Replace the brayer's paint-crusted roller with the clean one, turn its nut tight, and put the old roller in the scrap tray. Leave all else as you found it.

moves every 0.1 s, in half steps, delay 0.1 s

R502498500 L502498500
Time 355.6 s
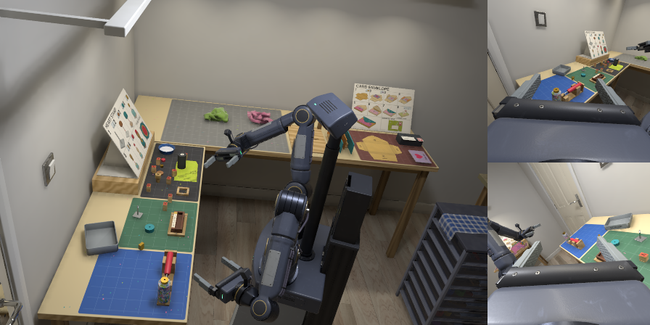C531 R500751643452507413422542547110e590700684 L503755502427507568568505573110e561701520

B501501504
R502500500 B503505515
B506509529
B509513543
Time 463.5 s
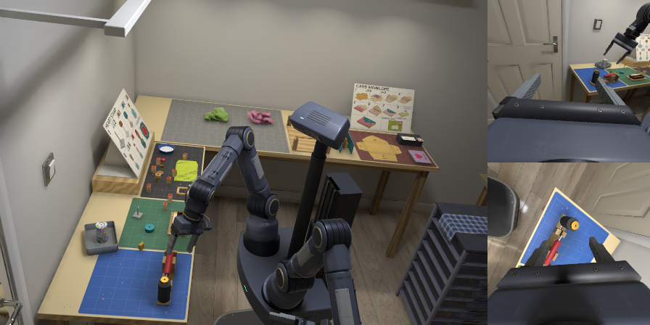C531 R476770530475593472428463441080e520700618 L546756447403507524525505597110e588701491

hold
hold
hold
hold
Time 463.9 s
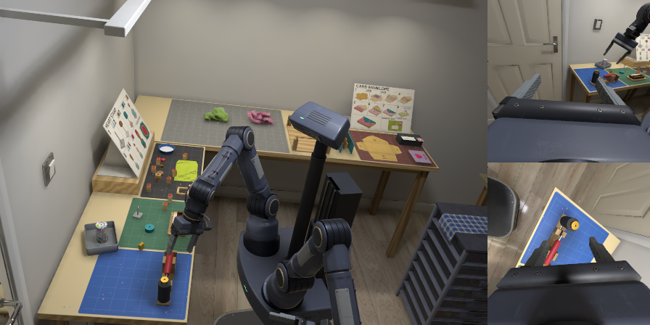C531 R476770530475593472428463441080e520700618 L546756447403507524525505597110e588701491

done
